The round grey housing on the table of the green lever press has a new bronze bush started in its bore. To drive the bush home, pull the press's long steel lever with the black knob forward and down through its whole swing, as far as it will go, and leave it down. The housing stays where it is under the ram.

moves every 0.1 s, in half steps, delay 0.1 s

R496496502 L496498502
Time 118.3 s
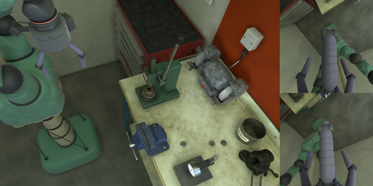C558 R448617347500600500537500407102e366586342 L446618441500600500537500407102e368586468

R498498504500500496500
R504500508501498490500
R511506513505498480500
R517510519506498472500
R524514527512500463500
R530514530516502459500
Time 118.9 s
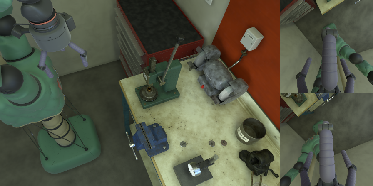C558 R449617348506600501537499407102e363587342 L446618441500600500537500407102e368586468

R534516534519504455500
R536518536523504454500
R539520540523502454500
R541520540525500454500
R543520541523498452500
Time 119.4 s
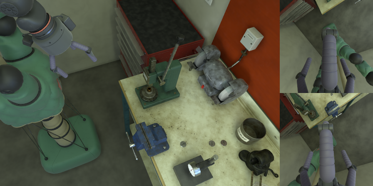C558 R457622354535593513536500407102e351589341 L446618441500600500537500407102e368586468

R545520541521498451500
R547522543515496451500
R549522543511494449500
R551524545503492450500
R553524545499492448500
